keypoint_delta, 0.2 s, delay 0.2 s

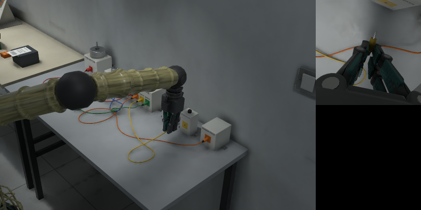R 69 927 1325, -5 100 -5, 71 0 -71, 11. Base. Camera 1005, 1 53 85, 100 -2 0

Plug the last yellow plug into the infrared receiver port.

R521527513512501494495500508 B500500500
